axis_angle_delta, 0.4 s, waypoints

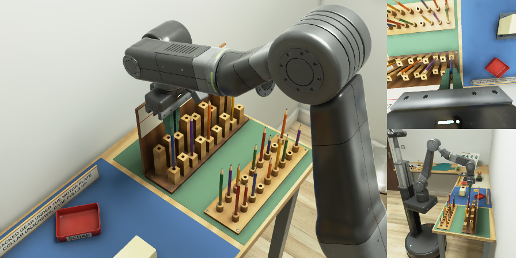R 580 48 189, 0 1 -100, -23 97 1, 6. Base. Camera -34 456 890, 57 -44 -69, -61 -79 -1

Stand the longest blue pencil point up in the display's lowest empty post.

position: 0.0 0.1 -0.7; rotation: -0.41 -0.91 0.00 0.1; gripper: 0.0
base: 0.0 0.0 0.0
